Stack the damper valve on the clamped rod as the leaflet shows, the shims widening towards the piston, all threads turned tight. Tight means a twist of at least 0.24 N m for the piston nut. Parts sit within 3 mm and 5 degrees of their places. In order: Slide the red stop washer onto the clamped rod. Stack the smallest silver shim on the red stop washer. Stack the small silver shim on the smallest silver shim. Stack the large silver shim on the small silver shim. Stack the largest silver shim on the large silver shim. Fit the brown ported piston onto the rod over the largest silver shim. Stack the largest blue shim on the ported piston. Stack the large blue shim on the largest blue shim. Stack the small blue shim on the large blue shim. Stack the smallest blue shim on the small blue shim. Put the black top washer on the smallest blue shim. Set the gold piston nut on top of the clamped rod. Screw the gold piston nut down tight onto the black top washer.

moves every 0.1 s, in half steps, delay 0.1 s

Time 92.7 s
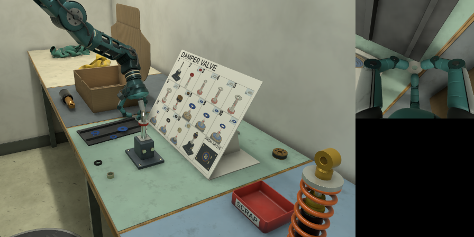C525 R464625520500600501445499584029t500477636i519511636m480511637e416528497

R500494500i496498498m504498498
R501484499
R502472496
R503464486500498500500
R507456461500496500500
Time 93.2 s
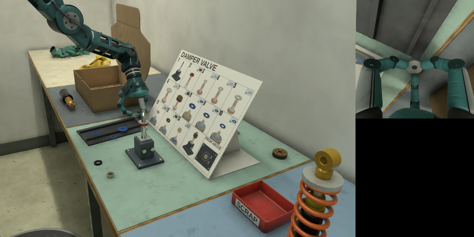C525 R464622520500600501445500584029t500477636i519511636m480511637e413532494

R513452431500492500500
R517450409500490500500
R520448400500488500500
R521446396500486500500
R523446398500484500500
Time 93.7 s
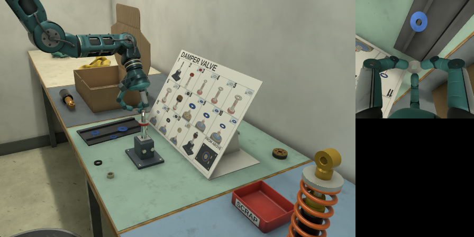C525 R467610502500600501439499580029t500477636i519511636m480511637e403542478

R523448398499484499500
R523448398499484499500
R520448398497486500500
R520446398497486500500
R521448399500486500500
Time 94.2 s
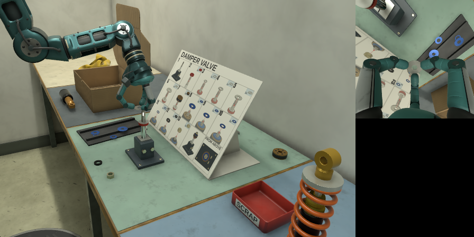C525 R473596475500600501429499571029t500477636i519511636m480511637e398545466

R521450402500486500500
R519456414497488500500i496497497m504497497
R514462430497492500500
R511478447500494500500
R509492459i497497497m504497497
